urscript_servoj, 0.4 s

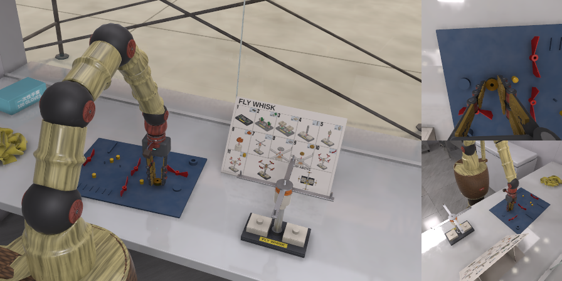R joints -4 28 35 85 -1 31 -2, 612 42 39, 0 -1 -100, -12 99 -1, 29. Torso joints 261. Base. Camera -560 -587 1094, 78 29 -55, 37 -93 4
servoj([-0.0740, 0.4946, 0.6147, 1.4834, -0.0108, 0.5408, -0.0390])
rq_move(198)
set_torso([0.261])
set_base([0.000, 0.000, 0.0000])

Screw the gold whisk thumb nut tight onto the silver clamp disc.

servoj([-0.0289, 0.3505, 0.5625, 1.5493, 0.0059, 0.6687, -0.1955])
rq_move(217)
set_base([0.000, 0.000, 0.0001])
